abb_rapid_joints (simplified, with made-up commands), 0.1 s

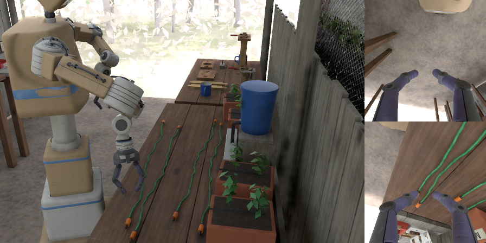R joints 75 44 -118 121 -81 -34 166, 242 -379 86, 3 -30 -95, 99 11 0, 30, tips 0 -24 146, 0 23 147. L joints 67 67 -110 127 -76 -38 159, 180 440 87, -3 26 -96, -99 -11 0, 29, tips 0 23 146, 0 -22 146. Torso joints 624. Base. Camera 188 -1405 809, 21 89 -41, 97 -23 0
T_ROB_R: MoveAbsJ [75.4,44.4,-117.8,121.2,-80.8,-34.0,166.1], v10, fine, tool0;
T_ROB_R: g_MoveTo 29.7;
T_ROB_R: Set_thumb [0.0,-23.6,146.0];
T_ROB_R: Set_index [0.0,22.7,146.6];
T_ROB_L: MoveAbsJ [66.7,66.6,-110.3,126.9,-76.2,-38.3,158.9], v10, fine, tool0;
T_ROB_L: g_MoveTo 29.2;
T_ROB_L: Set_thumb [0.0,23.4,146.0];
T_ROB_L: Set_index [0.0,-22.5,146.4];
Set_torso [624.2];
Set_base [0.0,0.0,0.0];

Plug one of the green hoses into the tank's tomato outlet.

T_ROB_R: MoveAbsJ [75.4,44.4,-117.8,121.0,-80.7,-33.9,165.9], v10, fine, tool0;
T_ROB_R: g_MoveTo 30.1;
T_ROB_R: Set_thumb [0.0,-23.2,145.6];
T_ROB_R: Set_index [0.0,23.1,146.1];
T_ROB_L: MoveAbsJ [66.7,66.5,-110.2,126.7,-76.2,-38.1,158.8], v10, fine, tool0;
T_ROB_L: g_MoveTo 29.7;
T_ROB_L: Set_thumb [0.0,23.6,146.1];
T_ROB_L: Set_index [0.0,-22.8,146.4];
Set_base [3.7,0.5,-0.5];
